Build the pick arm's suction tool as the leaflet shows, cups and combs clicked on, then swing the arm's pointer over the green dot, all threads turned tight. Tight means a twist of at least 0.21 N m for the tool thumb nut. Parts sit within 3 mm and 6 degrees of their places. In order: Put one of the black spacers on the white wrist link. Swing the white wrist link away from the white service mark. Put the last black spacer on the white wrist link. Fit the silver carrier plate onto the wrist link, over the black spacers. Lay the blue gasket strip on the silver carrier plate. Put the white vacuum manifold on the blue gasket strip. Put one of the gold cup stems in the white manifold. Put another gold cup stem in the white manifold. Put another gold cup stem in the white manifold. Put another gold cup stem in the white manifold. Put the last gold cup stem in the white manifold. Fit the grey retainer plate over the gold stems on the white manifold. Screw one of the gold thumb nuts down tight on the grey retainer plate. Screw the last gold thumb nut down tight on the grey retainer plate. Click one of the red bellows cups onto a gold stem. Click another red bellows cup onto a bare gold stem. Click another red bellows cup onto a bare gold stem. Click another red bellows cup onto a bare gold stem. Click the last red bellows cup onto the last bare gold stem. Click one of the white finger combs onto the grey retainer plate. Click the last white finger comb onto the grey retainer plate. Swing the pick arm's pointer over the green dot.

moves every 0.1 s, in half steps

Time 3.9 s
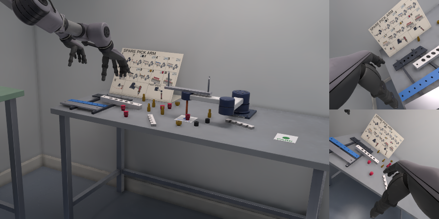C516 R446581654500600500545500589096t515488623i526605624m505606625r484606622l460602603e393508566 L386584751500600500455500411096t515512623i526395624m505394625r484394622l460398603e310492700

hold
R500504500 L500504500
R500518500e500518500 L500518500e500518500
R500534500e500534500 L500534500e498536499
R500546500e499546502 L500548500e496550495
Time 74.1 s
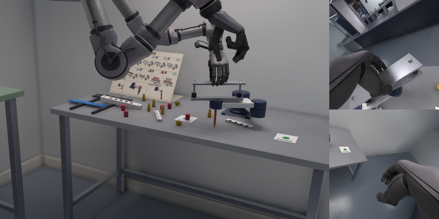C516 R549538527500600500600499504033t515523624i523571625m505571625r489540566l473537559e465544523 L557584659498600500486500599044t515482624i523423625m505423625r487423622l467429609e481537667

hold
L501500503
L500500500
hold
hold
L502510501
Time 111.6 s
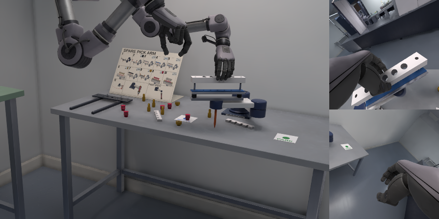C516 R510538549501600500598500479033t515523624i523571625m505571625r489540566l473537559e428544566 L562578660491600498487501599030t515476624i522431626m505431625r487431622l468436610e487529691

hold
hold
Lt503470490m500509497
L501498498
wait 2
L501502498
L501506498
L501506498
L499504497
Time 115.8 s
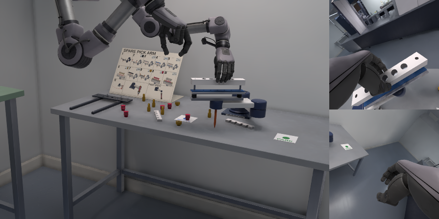C516 R510538549501600500598499479033t515523624i523571625m505571625r489540566l473537559e428544566 L562580660491600498487501599030t515476624i522431626m505431625r487431622l468436610e487529691

L502500501
L503500499
hold
L499500497t504467488
hold
L498502499
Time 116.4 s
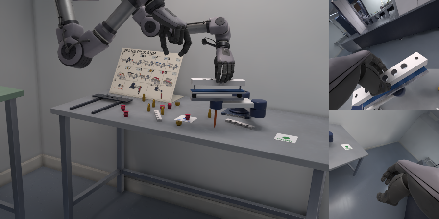C516 R510538549501600500598499479033t515523624i523571625m505571625r489540566l473537559e428544566 L562581660490599498487501599030t515476624i522431626m505431625r487431622l468436610e488528691

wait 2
Lt504468489i499518495m500510497
hold
L501500498
L500510500
L500520500t504470490i499517495m500509497
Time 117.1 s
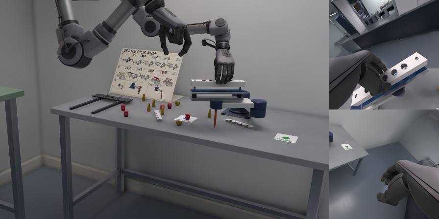C516 R510538549501600500598499479033t515523624i523571625m505571625r489540566l473537559e428544566 L562582660490599498487501599030t515476624i522431626m505431626r487431622l468436610e488528691

L500524500
L500522500
L500516500
L500508500
L500502500t504471490i499516495r500504499
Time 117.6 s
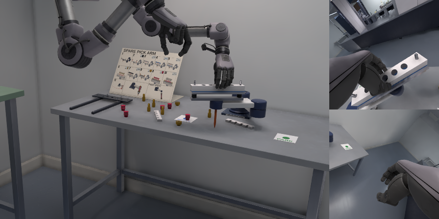C516 R510538549501600500598499479033t515523624i523571625m505571625r489540566l473537559e428544566 L562587660490599498487501599031t515477624i522431626m505430625r487431622l468436610e488528691

Lr500504499
Lr500504499
Lt504468489i499518495
L500502500t503475492i499514496m500508497
Lt501491498i500505499m500503499r500501500
Lt500501500i500499500m500499500r500499500
Ll500499500
Li500499500m500499500r500499500l500498500
Lt500500499i500499500m500499500r500499500
Lt500502500i500497500m500497500r500497500l499497500
Lt500506500i501494500m500494500r499494500l498492500
Lt500506500m500494499r499494500l498490500
Lt500504500m500497500l498491500
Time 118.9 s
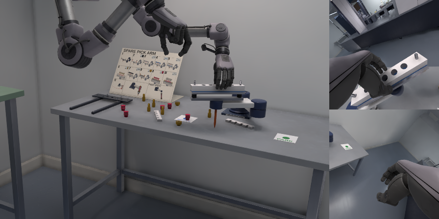C516 R510538549501600500598499479033t515523624i523571625m505571625r489540566l473537559e428544566 L562588660490599498487501599045t515484624i523423626m505423625r487423622l466426610e488528691

Lt500501500
Lt500499500
hold
L500494500
L500484500
L500472500
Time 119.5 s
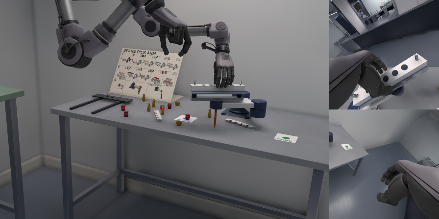C516 R510538549501600500598499479033t515523624i523571625m505571625r489540566l473537559e428544566 L562585660490599498487501599045t515483624i523423626m505423626r487423622l466423610e488528691

L500464500
L500466500
L498476499
L498486499
L500496500
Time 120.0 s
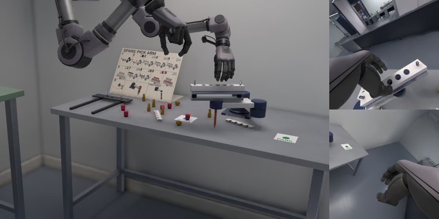C516 R510538549501600500598499479033t515523624i523571625m505571625r489540566l473537559e428544566 L562578660490600498487501599045t515483624i523423626m505423626r487423622l466423610e487529691

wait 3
Lt500503501i500496501m500498500r500501499
Lt500512502i501487502m500491501r501514494l501504500
Lt500521500i502481500m500481501r502533476l505524491
Lt500524498i502478497m500476500r502535457l508539470
Li502484497m500480499r501520454l506532456
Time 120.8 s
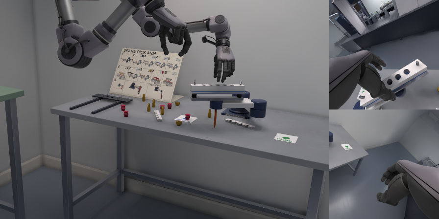C516 R510538549501600500598499479033t515523624i523571625m505571625r489540566l473537559e428544566 L562579660490599498487501599084t515503625i525403626m505405627r489455596l471449599e487529691

Lt500509498l502512463
Lm500496499r500501490l500502482
Lr500500496l500501494
Lt500496501i500504501l500500497
L500498500t500492501i499508501m500504500
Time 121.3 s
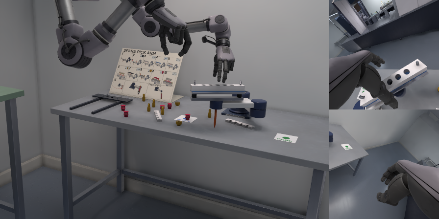C516 R510538549501600500598499479033t515523624i523571625m505571625r489540566l473537559e428544566 L562579660490599498487501599096t515511623i526395625m505394625r489460566l473463561e487529691

L499494502t500489501i499510501m500507500
L499492509500494500500t500489500i499510500m500510500l500500499
L501492519501486498500t500490500i499510500m500511500
L501496531501476498500t500490500i499510500m500511500
L499502541499468497500t500489500i499510500m500511500
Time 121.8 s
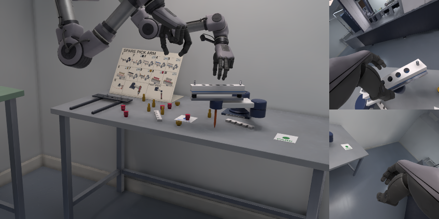C516 R510538549501600500598499479033t515523624i523571625m505571625r489540566l473537559e428544566 L562577662491600498480501598072t515496624i524410625m505406625r489460566l473463559e484532694

L498510547500466496500t500489500i499510500m500511500
L500516548502466497500t500489500i499511500m500511500
L500518548501464498500t500490500i499511500m500511500
L500522548501464498500t500491500i499511500m500511500
L500526548502464497500t500492500i500505500m500511500
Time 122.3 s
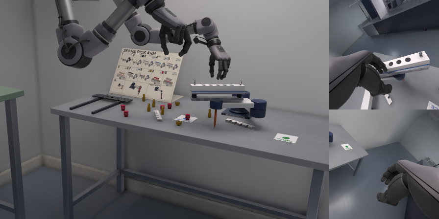C516 R510538549501600500598499479033t515523624i523571625m505571625r489540566l473537559e428544566 L562581676495600496446501584036t515478624i523429626m505426625r489460566l473463559e474540703

L500528548502464497500t500498500i500504500m500505500
L499532546504464498500i500501500
L501536547504464498500t501492498i499507499m500504498r500500499l500500499
L501540547504464498500t500498500i500501500m500502500r500500501l500499500
L500544548504466498500t500495499i500503499m500503499r500499500
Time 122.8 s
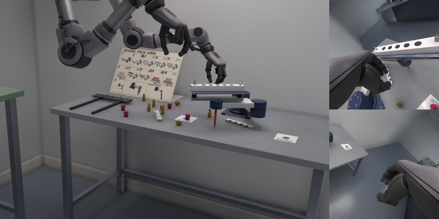C516 R510538549501600500598499479033t515523624i523571625m505571625r489540566l473537559e428544566 L562590690498600497421500561021t515471624i522436625m505434624r489460565l473463559e465545709

L499552546504466498500t500502501i500497500m500499501r500500501l500500501
L499560546504466498500
L499572541504468498500
L501582538503470499500t500501500
L500582528503478499500
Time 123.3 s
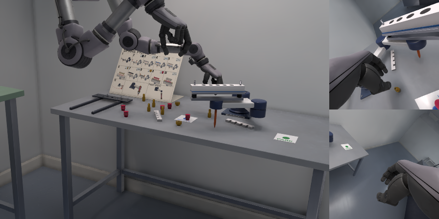C516 R510538549501600500598499479033t515523624i523571625m505571625r489540566l473537559e428544566 L562605700500600499407500537025t515473624i522433625m505433625r489460566l473462560e461546710

L500570516501488498500
L499548506501494498500
L500524500
L501510498
L500506500
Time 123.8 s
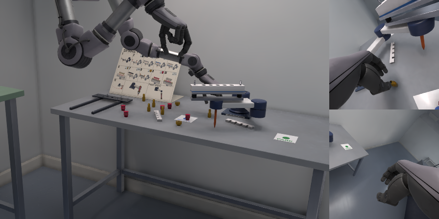C516 R510538549501600500598499479033t515523624i523571625m505571625r489540566l473537559e428544566 L562619704500600500404500529025t515473624i522433625m505433625r489460566l473462560e463545709

L500502500
hold
hold
L497512501
L496526500
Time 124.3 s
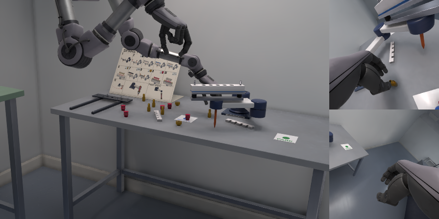C516 R510538549501600500598499479033t515523624i523571625m505571625r489540566l473537559e428544566 L562620704500600500404500529025t515473624i522433625m505433625r489460566l473462560e463545709

L494534499
L497536501
L499530502
L500520500
L500512500
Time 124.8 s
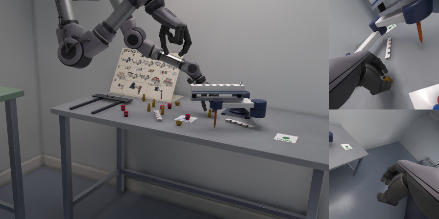C516 R510538549501600500598499479033t515523624i523571625m505571625r489540566l473537559e428544566 L561629704500600500404500529025t515473624i522433625m505433625r489460566l473462560e467544707

L500506500
hold
hold
Lt500498500i500501500m500502500
Lt500495500i500504500m500505500
Lm500505500
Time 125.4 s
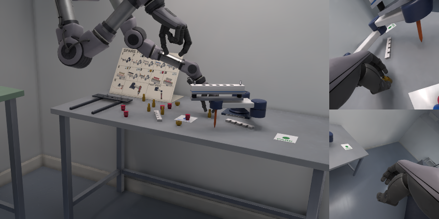C516 R510538549501600500598499479033t515523624i523571625m505571625r489540566l473537559e428544566 L561629704500600500404500529019t515470624i522435625m505436625r489460566l473462560e467544707

Lt500496500i500504500m500505500
Lt500496500i500504500m500505500
Lt500496500i500504500m500505500
Lt500496500i500504500m500506500
Lt500496500i500504500m500506500
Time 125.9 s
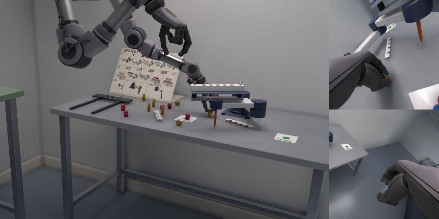C516 R510538549501600500598499479033t515523624i523571625m505571625r489540566l473537559e428544566 L561629704500600500404500529008t515465625i521441625m505443626r489460566l473462560e467544707

Lt500501500i500504500m500501499
Li500504500
Li500505500
Li500505500
Lt500497500i500500499m500501500
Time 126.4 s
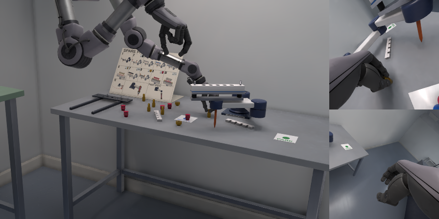C516 R510538549501600500598499479033t515523624i523571625m505571625r489540566l473537559e428544566 L561629704500600500404500529007t515467625i521446626m505443625r489460566l473462560e467544707

Lt500492498i500501499m500503499r500500498l500500498
Lr500500497
Lt501493497i500503499r500500497l500500497
Lt501493498m500504498r500500497
Li500504499m500505498r500500497l500500498
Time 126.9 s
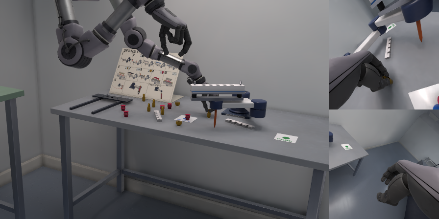C516 R510538549501600500598499479033t515523624i523571625m505571625r489540566l473537559e428544566 L561629704500600500404500529004t515464624i521446625m505444625r489460562l473462557e467544707

Lr500500497l500500498
L500498500t500492498r500500497l500500498
L500488500r500499497l500500498
L500474500
L502460497500502500500i500504498r500499498l500499498
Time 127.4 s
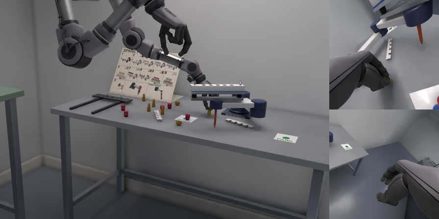C516 R510538549501600500598500479033t515523624i523571625m505571625r489540566l473537559e428544566 L561625704500600500404500529004t515464624i521447625m505444625r488459558l473462554e465545708

L504446489500504500500t501492497m500505497r500499498l500499498
L511430474500508500500t501491497
L517418459500514500500m500506497r500499499l500499499
L522416450499518502500t501490497r500498499l500499499
L522416446499520502500
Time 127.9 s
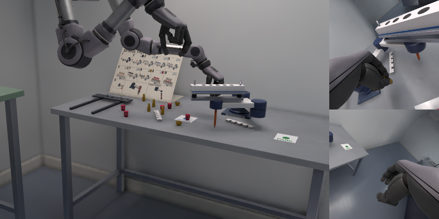C516 R510538549501600500598500479033t515523624i523571625m505571625r489540566l473537559e428544566 L565605694500600500408500540003t515464624i521447625m505444625r488457556l472461551e463545706

L523418444500520500500l500499499
L522420443500520500500
L522422443499520502500
L524424442499520502500
L525424441500522500500
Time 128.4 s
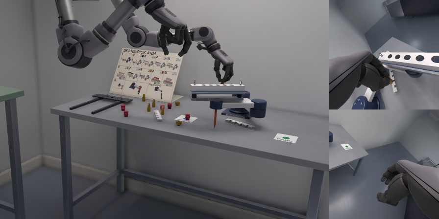C516 R510538549501600500598499479033t515523624i523571625m505571625r489540566l473537559e428545566 L571584679500600500418500557003t515464624i521447625m505444625r488457555l472460551e471541698

L525428438500522500500
L524436435499522502500
L525446438499522502500
L519466451500518500500
L512488468500512500500
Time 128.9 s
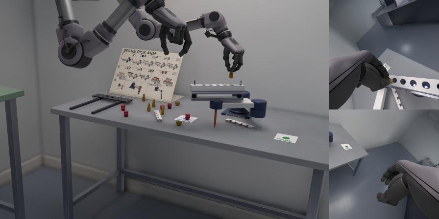C516 R510538549501600500598499479033t515523624i523571625m505571625r489540566l473537559e428545566 L577570663500600500430500571003t515464624i521447625m505444625r488457555l472460551e482532688

L506508482500506500500
L503514490500504500500
L502512497
L500508500
hold
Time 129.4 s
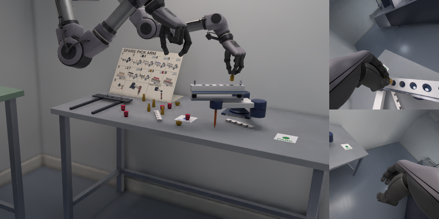C516 R510538549501600500598499479033t515523624i523571625m505571625r489540566l473537559e428544566 L578573662500600500431500573003t515464624i521447625m505444625r488457555l472460551e484531687

hold
L502500501
hold
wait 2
L501512498
L499522497
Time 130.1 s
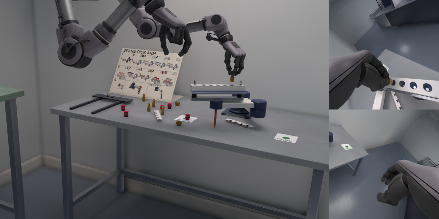C516 R510538549501600500598499479033t515523624i523571625m505571625r489540566l473537559e428544566 L578574662500600500431500573003t515464624i521447625m505444625r488457555l472460551e484531687

L499522497
L500514500
L502512501
L500510500
L500506500
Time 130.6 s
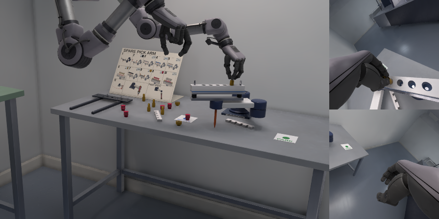C516 R510538549501600500598499479033t515523624i523571625m505571625r489540566l473537559e428544566 L578578661500600500431500573003t515464624i521447625m505444625r488457555l472460551e484531687

L500502500
hold
hold
L500508500
L500516500m500507497
L500518500
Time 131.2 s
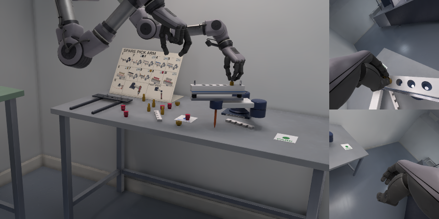C516 R510538549501600500598499479033t515523624i523571625m505571625r489540566l473537559e428544566 L578580661500600500431500573003t515464624i521447625m505444625r488457555l472460551e483531687

L500516500
L500514500
L500510500
L500504500
hold
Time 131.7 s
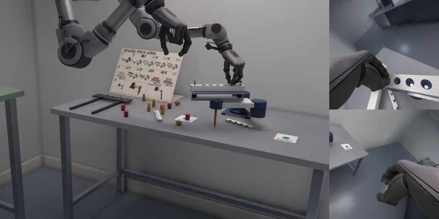C516 R510538549501600500598499479033t515523624i523571625m505571625r489540566l473537559e428544566 L578583661500600500431500573003t515464624i521447625m505444625r488457555l472460551e484531687

hold
Lt501495499i500502500m500504499
Lt500499500i500500501m500501500
Lt500501500i500499500m500499500
hold
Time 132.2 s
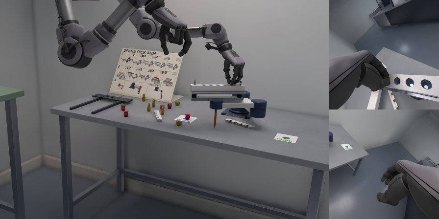C516 R510538549501600500598499479033t515523624i523571625m505571625r489540566l473537559e428544566 L578583661500600500431500573005t515465625i521446626m505444625r488457555l472460551e483531687

Lt500501499i500499499m500499499
Li500498500m500498500
Lt500505500i501494500m500494500
Lt500506500i501491500m500493500r500502504l500501504
Lr500503506l501503505
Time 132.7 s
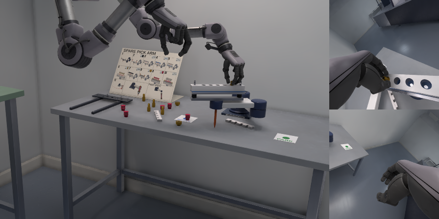C516 R510538549501600500598499479033t515523624i523571625m505571625r489540566l473537559e428544566 L578584661500600500431500573018t515471624i522438625m505437625r488458558l472461553e483531687

Lt500502500r500502507l501502506
L500494500i500498501r500501506l500501505
L500482500
L500474500r500500503l500500502
L496476502
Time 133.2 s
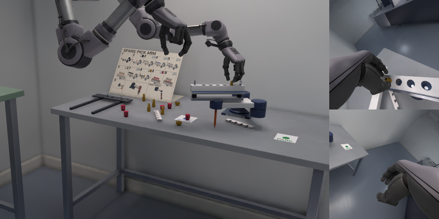C516 R510538549501600500598499479033t515523624i523571625m505571625r489540566l473537559e428544566 L578580661500600500431500573021t515472624i522435626m505435625r489460565l473462559e483531687

L489480507t500501501i500498500m500498501r500500501
L479484513
L459492527t500501500m500498500
L435506543
L419522552
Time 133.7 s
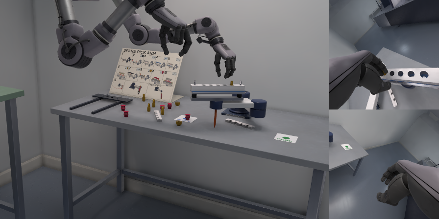C516 R510538549501600500598500479033t515523624i523571625m505571625r489540566l473537559e428544566 L567578669500600500431500573024t515473624i522433626m505433625r489460566l473462559e474539691

L415530555
L414538556
L418542554
L418544554
L419546552
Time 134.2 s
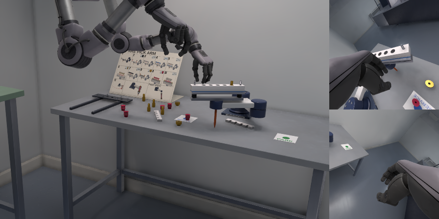C516 R510538549501600501598500479033t515523624i523571625m505571625r489540566l473537559e428544566 L543588683500600500431500573025t515473624i522433626m505433625r489460566l473462559e451549705

L420548553
L420550553
L422550550
L422552550
L421554551
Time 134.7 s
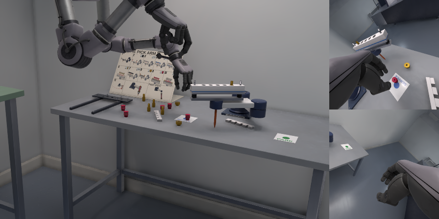C516 R510538549501600500598500479033t515523624i523571625m505571625r489540566l473537559e428544566 L524601696500600500431500573025t515473624i522433626m505433625r489460566l473462559e429551721

L422554550
L425558549
L428562548
L440556539
L460542525
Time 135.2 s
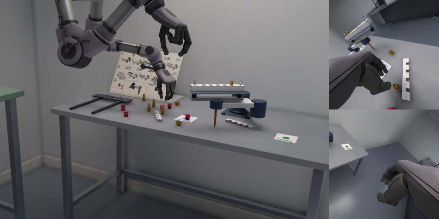C516 R510538549501600500598500479033t515523624i523571625m505571625r489540566l473537559e428544566 L503617709500600500431500573025t515473624i522433626m505433625r489460566l473462559e412545735

L482524511
L496510502
L499504502
hold
L500500500
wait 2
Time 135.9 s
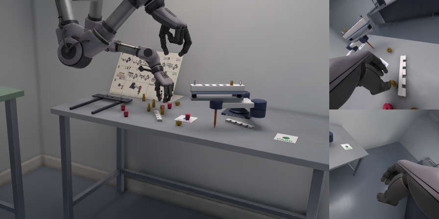C516 R510538549501600500598499479033t515523624i523571625m505571625r489540566l473537559e428544566 L502619710500600500431500573025t515473624i522433626m505433625r489460566l473462559e411544735

L500512500
L499526502
L499534502
L499536502
L500530500
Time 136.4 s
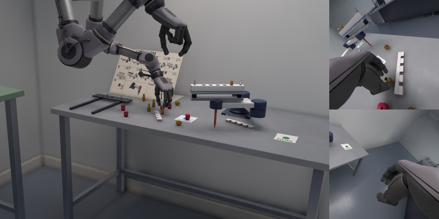C516 R510538549501600500598499479033t515523624i523571625m505571625r489540566l473537559e428544566 L502626710500600500431500573025t515473624i522433626m505433625r489460566l473462559e413546733

L500520500
L500512500
L500506500
hold
hold
Lt500498500i500503500m500501500
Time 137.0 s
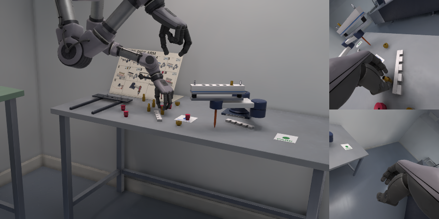C516 R510538549501600500598499479033t515523624i523571625m505571625r489540566l473537559e428544566 L502629710500600500431500573025t515473624i522433626m505433625r489460566l473462559e414546732

Lt500495500i499506500m500505500
Li499506500
Lt500496500i499507499m500505500
Lt500496500i499507499m500505500
Lt500496500m500505500
